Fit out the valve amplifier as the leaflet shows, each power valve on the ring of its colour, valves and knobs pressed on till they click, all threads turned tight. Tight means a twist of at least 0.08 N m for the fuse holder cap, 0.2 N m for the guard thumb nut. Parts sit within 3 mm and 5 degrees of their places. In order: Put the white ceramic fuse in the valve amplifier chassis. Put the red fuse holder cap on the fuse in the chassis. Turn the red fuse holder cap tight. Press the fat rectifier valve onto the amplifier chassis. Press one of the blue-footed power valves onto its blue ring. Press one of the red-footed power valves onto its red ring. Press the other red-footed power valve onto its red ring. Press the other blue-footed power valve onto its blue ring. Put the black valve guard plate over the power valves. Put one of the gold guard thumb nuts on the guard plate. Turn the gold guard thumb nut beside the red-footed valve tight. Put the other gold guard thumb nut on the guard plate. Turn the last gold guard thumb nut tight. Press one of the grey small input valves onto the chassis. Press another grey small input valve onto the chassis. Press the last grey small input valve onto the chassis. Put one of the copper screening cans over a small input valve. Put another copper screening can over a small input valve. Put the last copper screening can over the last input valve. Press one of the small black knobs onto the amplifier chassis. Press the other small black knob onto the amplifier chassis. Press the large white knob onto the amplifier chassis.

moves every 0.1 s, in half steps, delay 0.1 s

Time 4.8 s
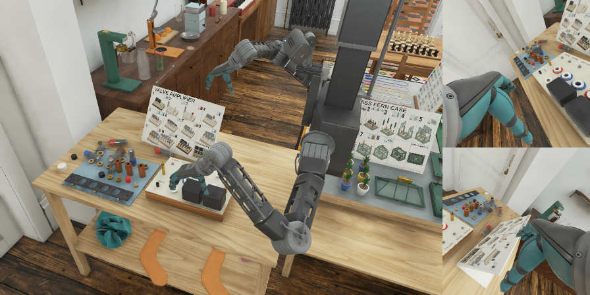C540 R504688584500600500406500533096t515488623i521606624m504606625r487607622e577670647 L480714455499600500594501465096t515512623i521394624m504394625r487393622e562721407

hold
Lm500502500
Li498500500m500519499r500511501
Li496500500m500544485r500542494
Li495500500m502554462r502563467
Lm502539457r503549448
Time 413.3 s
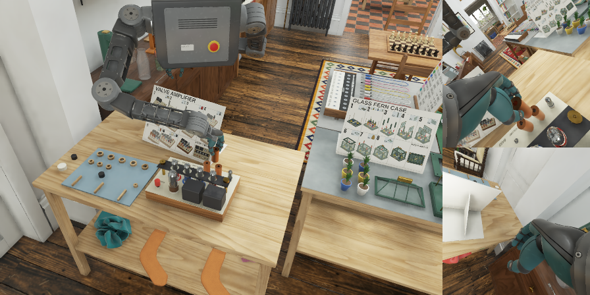C540 R442720677500600500406501465034t515522625i524572626m507571626r490540566e550670667 L503726520501600500445500416023t515472624i525433625m506434625r489457556e401662521

L562526491499504498500
L534528494
L514526496t503476492m499511496
L503516498t502478493i497513496m500510496
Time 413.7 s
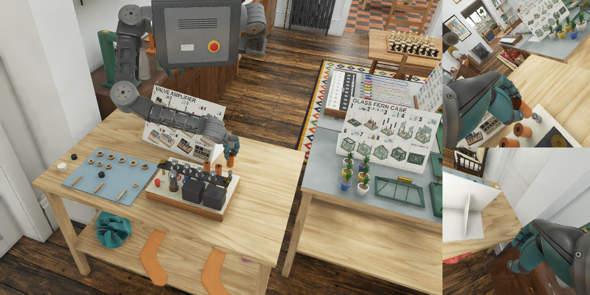C540 R442720677500600500406501465034t515522625i524572626m507571626r490540566e550670667 L517731518501600500443501418023t515472624i525433625m506434625r489457556e416664521

L500506500t502482495i498511497m500508497
hold
hold
L498504497497500499500
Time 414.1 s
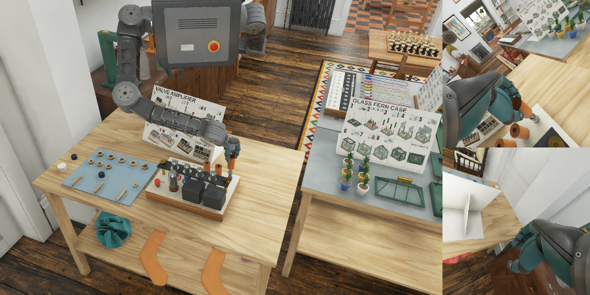C540 R442720677500600500406501465034t515522625i524572626m507571626r490540566e550670667 L517734518501600500443500418024t515473624i524433625m506434625r489457556e417665522

L498510492
L498522492497500499500
L499534494496500498500
L499544498
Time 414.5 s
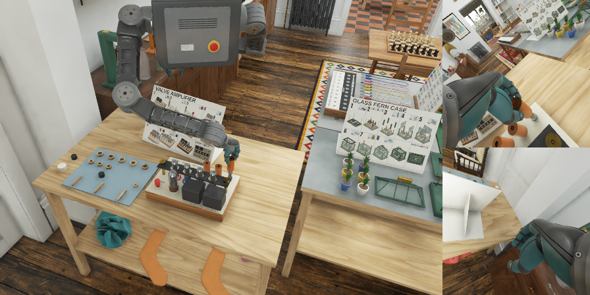C540 R442720677500600500406501465034t515522625i524572626m507571626r490540566e550670667 L517736516502600498443499418024t515473624i524433625m506434625r489457556e417665522

L497546499
L500538500
L500528500
L500516500
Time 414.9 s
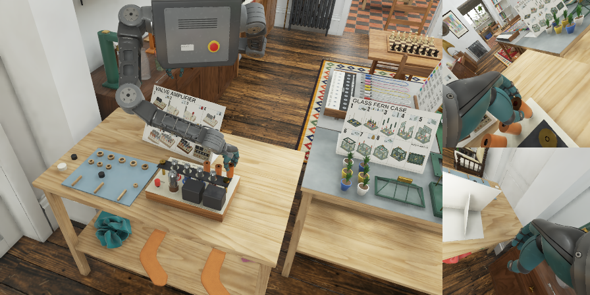C540 R442720677500600500406501465034t515522625i524572626m507571626r490540566e550670667 L517745516503600497443499418024t515473624i524433625m506434625r489457556e418668525

hold
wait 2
L500500500
L501502502
L501504502
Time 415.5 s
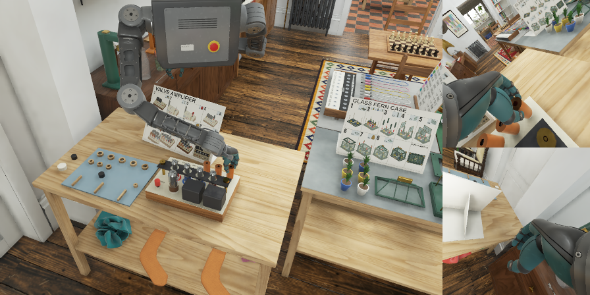C540 R442720677500600500406501465034t515522625i524572626m507571626r490540566e550670667 L517747516503600497443499418024t515473624i524433625m506434625r489457556e419669525

L501506502
hold
L500504500
L500504500
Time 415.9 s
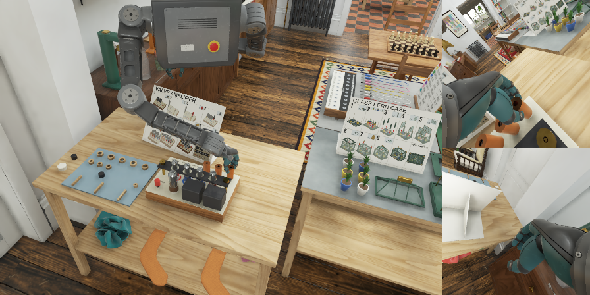C540 R442720677500600500406501465034t515522625i524572626m507571626r490540566e550670667 L517748516503600497443499418024t515473624i524433625m506434625r489457556e420669526

L500506500
L500506500
L500508500
L500508500
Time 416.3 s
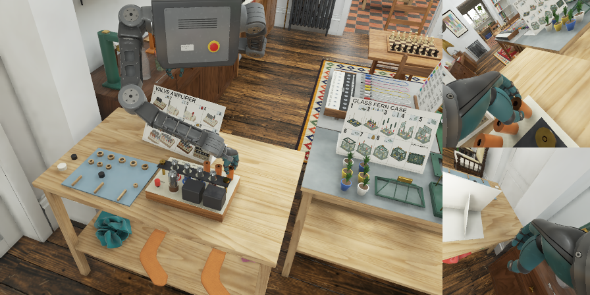C540 R442720677500600500406501465034t515522625i524572626m507571626r490540566e550670667 L517749516503600497443499418024t515473624i524433625m506434625r489457556e420670526

L500510500
L500510500
L500510500
L500508500
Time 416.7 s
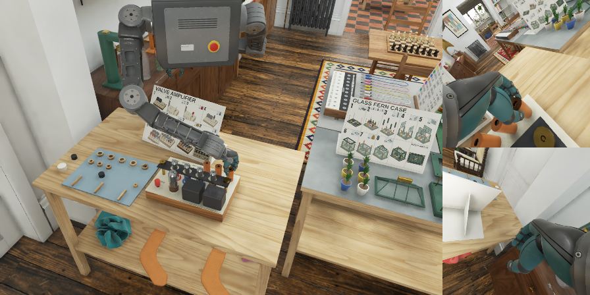C540 R442720677500600500406501465034t515522625i524572626m507571626r490540566e550670667 L517751516503600497443499418024t515473624i524433625m506434625r489457556e421670527

L500500500t503479494i498511497
Lt503477492i498512496m500509496
hold
hold
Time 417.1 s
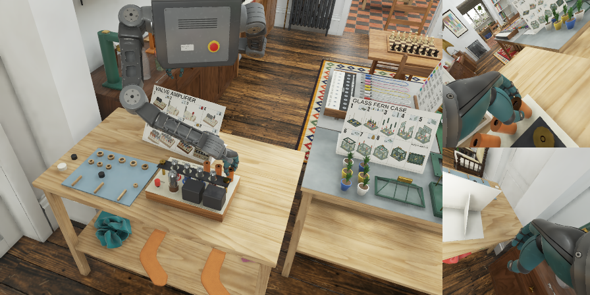C540 R442720677500600500406501465034t515522625i524572626m507571626r490540566e550670667 L517751516503600497443499418024t515473624i524434625m506434624r489457556e421670527

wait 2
Lt502479493m499509497
Lt501490498i499506499m500504499
Lt500501500i500499500m501500500
Lt500502500i500498500m500498500
Lt500504500i500496500m500496500
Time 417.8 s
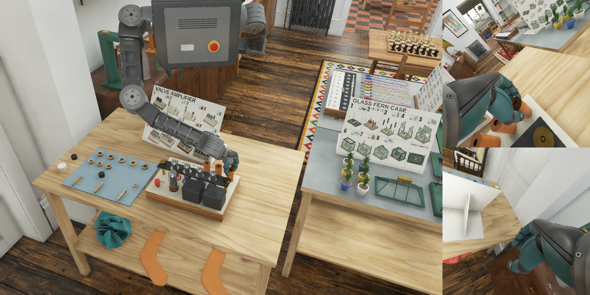C540 R442720677500600500406501465034t515522625i524572626m507571626r490540566e550670667 L517751516503600497443499418027t515474624i524432625m507433625r489457556e421670527

Lt500507500i500493500m500493500r500501503
Li500495500m500494500r500501505
Lt500503500r500501505
Lm499499501r500501505
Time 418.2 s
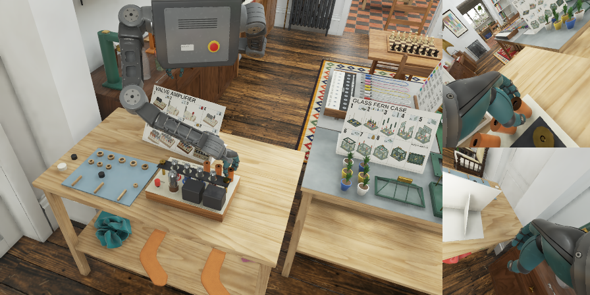C540 R442720677500600500406501465034t515522625i524572626m507571626r490540566e550670667 L517751516503600497443499418040t515481624i524426625m507426625r490458560e421670527

Lr500501504
Lr500501504
hold
hold
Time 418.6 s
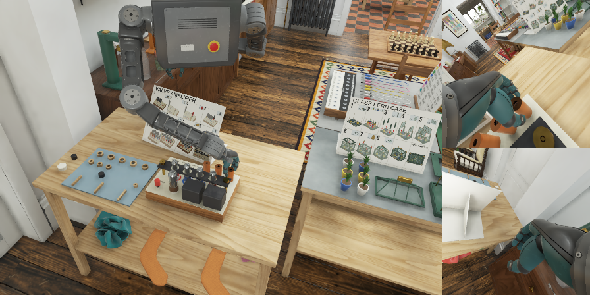C540 R442720677500600500406501465034t515522625i524572626m507571626r490540566e550670667 L517751516503600497443499418040t515481624i524426625m506425626r490459565e421670527

L494500501498502501500t500501500i500499500m500499500
L489496504
L490476503498502501500
L497448502
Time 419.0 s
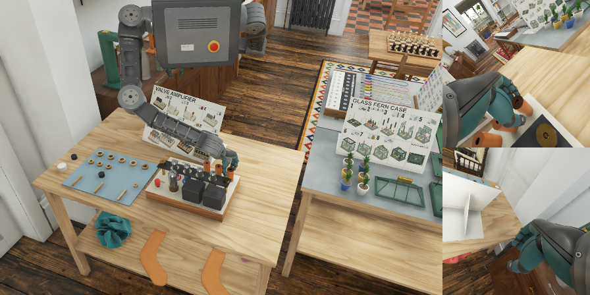C540 R442720677500600500406501465034t515522625i524572626m507571626r490540566e550670667 L515751517502600496442498418041t515481624i524425625m506425626r490459566e419670527

L500418500
L500398500
L492392502e468476482
L479400503501502502500e461488493
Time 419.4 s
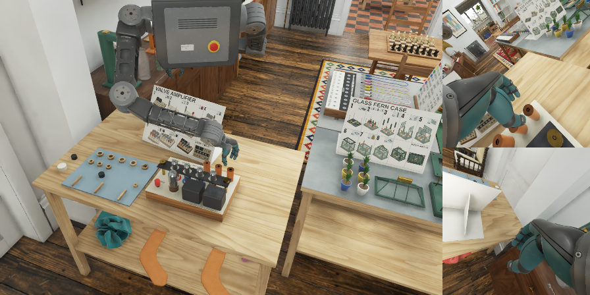C540 R442720677500600500406500465034t515522625i524572626m507571626r490540566e550670667 L515733517502600495442497419042t515481624i524425625m506424626r490459566e414665522

L455428506501504502500
L430460507501508502500
L402496507503510501500
L384520508503512501500
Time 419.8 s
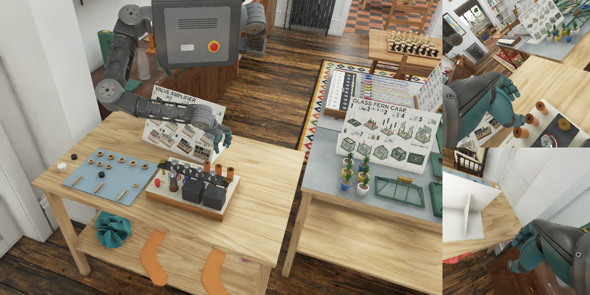C540 R442720677500600500406501465034t515522625i524572626m507571626r490540566e550670667 L504719518501600495439497421042t515481624i524425625m506424626r490459566e402662521

L373534510502512499500
L372536511500512500500
L372536511501512502500
L373536510501514502500
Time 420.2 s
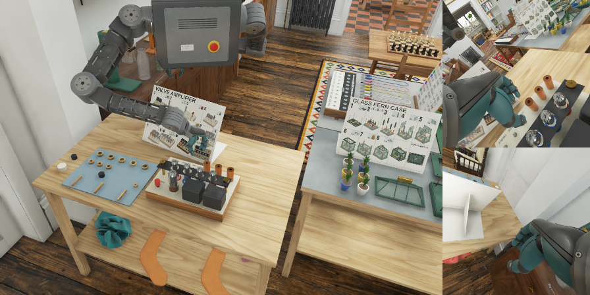C540 R442720677500600501406500465034t515522625i524572626m507571626r490540566e550670667 L478726520501600496432497427042t515481624i524425625m506424626r490459566e377660530

L373536510503514501500
L372536511503512501500
L372536511501512502500
L372534511500514500500
